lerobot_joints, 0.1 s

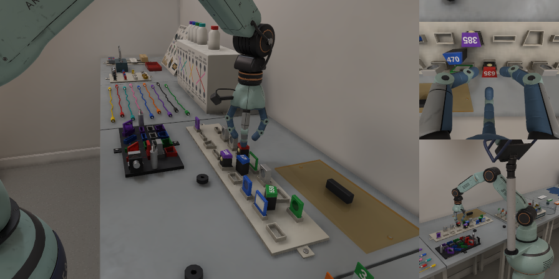R joints -21 37 84 -3 51 -36, 521 207 74, 0 0 -100, 51 86 0, 44, tips 0 -30 147, 26 15 147, -26 15 146. Torso joints 283. Base. Camera 185 -399 393, 32 84 -43, 94 -35 3
{"j1.pos": -21.2, "j2.pos": 37.4, "j3.pos": 84.3, "j4.pos": -3.4, "j5.pos": 51.5, "j6.pos": -35.8, "grip.pos": 31, "thumb_x.pos": 0.0, "thumb_y.pos": -29.9, "thumb_z.pos": 146.8, "index_x.pos": 26.4, "index_y.pos": 15.1, "index_z.pos": 146.7, "middle_x.pos": -25.8, "middle_y.pos": 14.9, "middle_z.pos": 146.3, "t1.pos": 283.0, "forward.pos": 0.0, "left.pos": 0.0, "turn_left.pos": 0.0}

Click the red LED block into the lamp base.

{"j1.pos": -21.3, "j2.pos": 38.8, "j3.pos": 84.8, "j4.pos": -3.6, "j5.pos": 49.5, "j6.pos": -35.6, "grip.pos": 24, "thumb_x.pos": 0.0, "thumb_y.pos": -23.9, "thumb_z.pos": 146.9, "index_x.pos": 22.1, "index_y.pos": 12.5, "index_z.pos": 146.7, "middle_x.pos": -22.3, "middle_y.pos": 13.2, "middle_z.pos": 146.3, "t1.pos": 282.9, "forward.pos": 0.0, "left.pos": 0.0, "turn_left.pos": 0.0}
